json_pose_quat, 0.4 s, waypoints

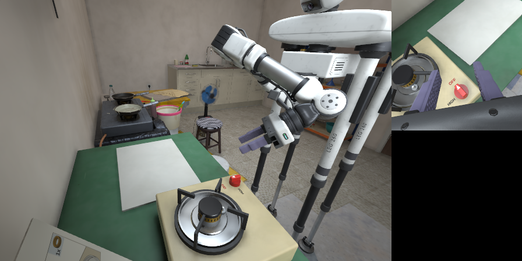R 598 119 218, 61 -50 -61, -63 -78 0, 49. Base. Camera 937 440 471, -43 -79 -44, -88 47 3
{"arm": {"position": [0.598, 0.119, 0.218], "rotation": [0.149, 0.845, -0.300, 0.416], "gripper": 0.049}, "base": [0.000, 0.000, 0.000]}

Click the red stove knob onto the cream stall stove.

{"arm": {"position": [0.597, 0.118, 0.226], "rotation": [0.150, 0.845, -0.300, 0.417]}}
